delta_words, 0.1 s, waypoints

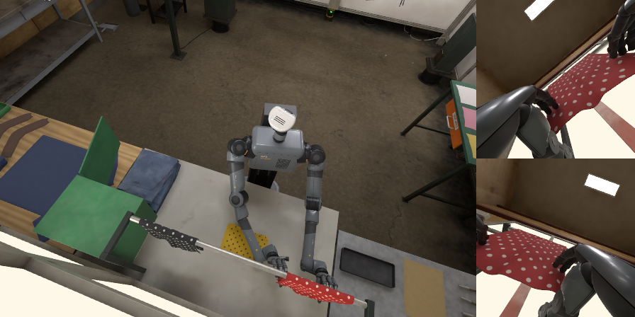R 264 1215 80, 0 -34 -94, 0 -94 34, 71, tips 17 3 123, 28 90 125, 6 91 124, -16 90 121. L 448 1224 14, -29 -33 -90, -12 94 -31, 71, tips 17 -3 124, 28 -90 125, 6 -90 125, -17 -91 121. Base. Camera 2290, 4 86 51, 100 -5 0

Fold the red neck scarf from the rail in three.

R left 1 near 2 cw 1 close 1t500499500i500500500m500500500r500500500 L up 1 near 1 tipaway 0 close 1t500500500i500500500m500500500r500500500 B500500500
